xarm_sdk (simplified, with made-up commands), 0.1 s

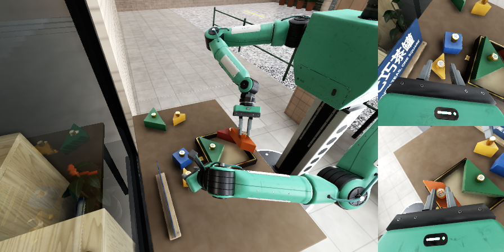R 462 -1 140, 32 59 -74, 88 -48 -1, 24. L 753 82 99, 17 -67 -72, -97 -25 1, 46. Base. Camera 881 412 682, -25 -68 -68, -94 35 0
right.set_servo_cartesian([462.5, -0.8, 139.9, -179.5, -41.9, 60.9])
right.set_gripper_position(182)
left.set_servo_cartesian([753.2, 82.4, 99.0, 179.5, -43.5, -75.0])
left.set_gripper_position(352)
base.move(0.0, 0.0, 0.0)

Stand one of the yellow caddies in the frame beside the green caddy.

right.set_servo_cartesian([461.7, 0.1, 123.2, -180.1, -42.2, 62.2])
right.set_gripper_position(0)
left.set_servo_cartesian([754.0, 75.3, 83.6, 179.4, -43.5, -74.9])
base.move(0.0, -0.1, 0.0)
